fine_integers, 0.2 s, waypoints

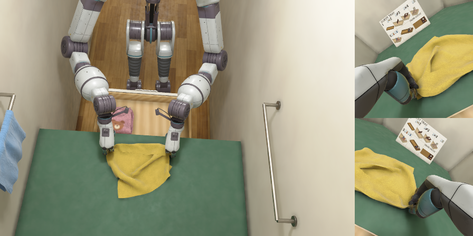R 617 -212 826, 1 0 -100, 100 -8 1, 0, tips 23 48 154, 32 66 155, 6 63 153. L 638 80 826, 1 -1 -100, -100 8 -1, 0, tips 18 -46 151, 28 -61 154, 6 -55 152. Base. Camera 1246 -87 2385, -45 13 -88, 6 99 11
61675,-21191,82574,23009,21291,184,0,2256,4823,15387,3186,6575,15539,601,6257,15342,63777,8032,82642,-21325,23048,-188,0,1761,-4573,15128,2815,-6104,15427,581,-5549,15175,0,0,0

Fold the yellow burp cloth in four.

61905,-21284,83897,22893,21280,342,0,2431,7648,14258,2894,4666,14721,655,5615,15007,64001,8022,83963,-21386,22889,-305,0,2374,-6614,14410,2872,-4282,14617,642,-5184,14991,5,1,0
